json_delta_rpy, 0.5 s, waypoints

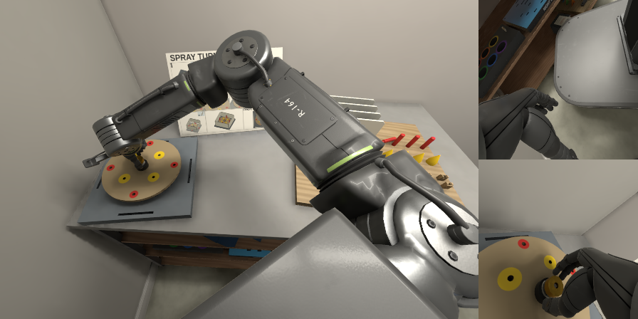R 583 33 920, -1 -1 -100, 100 -2 -1, 37, tips 12 15 105, 20 64 105, 5 64 105, -9 34 52, -18 34 46. L 110 258 432, -30 35 -89, -57 68 46, 81, tips 13 10 103, 18 -89 104, 3 -90 105, -11 -90 102, -24 -88 86. Base. Head -32 52. Camera 117 -39 1376, 52 -33 -79, -53 -85 0

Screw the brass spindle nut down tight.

{"right": {"position": {"x": 0.0, "y": -0.5, "z": 0.6}, "rotation": {"roll": 0.6, "pitch": 0.0, "yaw": 62.0}, "grip": 0.44, "thumb": {"thumb_x": 0.1, "thumb_y": 0.4, "thumb_z": 0.0}, "index": {"index_x": -0.1, "index_y": 0.2, "index_z": 0.0}, "middle": {"middle_x": 0.0, "middle_y": -0.8, "middle_z": -0.1}, "ring": {"ring_x": 0.0, "ring_y": 0.1, "ring_z": 2.7}, "little": {"little_x": 0.9, "little_y": -1.0, "little_z": 3.5}}, "left": {"position": {"x": -0.1, "y": -0.5, "z": 0.3}, "rotation": {"roll": 0.1, "pitch": -0.1, "yaw": 0.0}}, "base": {"forward": -0.2, "left": -0.3, "turn_left": 0.0}}
